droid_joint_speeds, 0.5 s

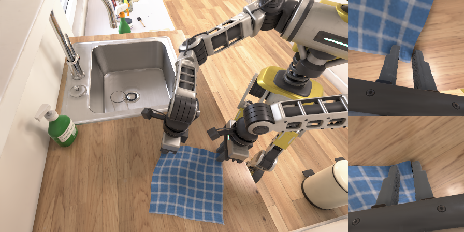R joints 64 35 -56 70 -127 99 90, 562 -304 925, 8 -16 -98, -91 -42 -1, 20. L joints 98 -15 -119 55 -64 60 -2, 486 -140 925, 8 -16 -98, -91 -42 0, 21. Torso joints 440. Camera 802 -157 1471, -53 -28 -80, -53 85 5

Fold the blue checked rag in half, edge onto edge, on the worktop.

[0.01, -0.02, 0.00, -0.04, 0.00, 0.00, -0.02, 0.95, 0.00, 0.01, 0.00, 0.01, -0.01, -0.02, 0.00, 0.95, 0.000]
